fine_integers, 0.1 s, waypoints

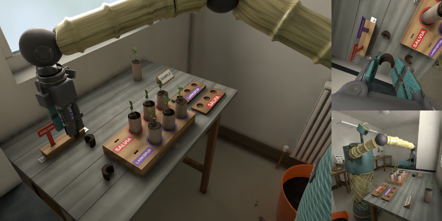R 782 226 1010, 0 0 -100, -98 -18 0, 37. Camera 258 434 1451, 49 -61 -62, -78 -62 0
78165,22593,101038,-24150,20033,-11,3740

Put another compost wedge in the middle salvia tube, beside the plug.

77216,19596,102414,-22316,22059,-12,3510
